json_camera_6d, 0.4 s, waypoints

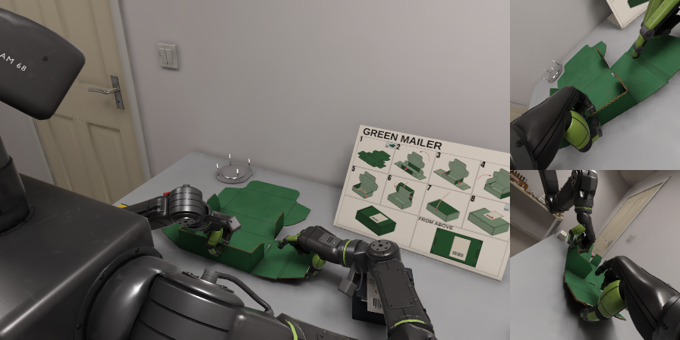R 94 214 862, -44 54 71, -65 -74 15, 50, tips 15 2 124, 15 90 125, 6 44 74, -10 40 66, -22 39 59. L -85 202 898, -2 88 48, -43 42 -80, 0, tips 18 -37 106, 19 -51 107, 6 -45 63, -10 -42 56, -22 -42 51. Base. Camera 1488, -1 -87 -50
{"right": {"position": [0.094, 0.214, 0.862], "rotation": [-0.612, 0.399, -0.683, -0.655, -0.740, 0.154], "gripper": 0.050, "thumb": [0.015, 0.002, 0.124], "index": [0.015, 0.090, 0.125], "middle": [0.006, 0.044, 0.074], "ring": [-0.010, 0.040, 0.066], "little": [-0.022, 0.039, 0.059]}, "left": {"position": [-0.085, 0.202, 0.898], "rotation": [0.901, 0.220, -0.373, -0.433, 0.424, -0.796], "gripper": 0.000, "thumb": [0.018, -0.037, 0.106], "index": [0.019, -0.051, 0.107], "middle": [0.006, -0.045, 0.063], "ring": [-0.010, -0.042, 0.056], "little": [-0.022, -0.042, 0.051]}, "base": [0.000, 0.000, 0.000]}

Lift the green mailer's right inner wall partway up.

{"right": {"position": [0.080, 0.180, 0.850], "rotation": [-0.611, 0.400, -0.683, -0.662, -0.732, 0.163], "gripper": 0.047, "thumb": [0.016, 0.005, 0.125], "index": [0.015, 0.090, 0.125], "middle": [0.006, 0.043, 0.073], "ring": [-0.010, 0.040, 0.066], "little": [-0.021, 0.039, 0.059]}, "left": {"position": [-0.084, 0.213, 0.904], "rotation": [0.901, 0.221, -0.373, -0.433, 0.413, -0.801], "gripper": 0.001, "thumb": [0.020, -0.058, 0.091], "index": [0.023, -0.033, 0.093], "middle": [0.006, -0.045, 0.063], "ring": [-0.010, -0.042, 0.056], "little": [-0.021, -0.041, 0.051]}, "base": [0.000, 0.000, 0.000]}
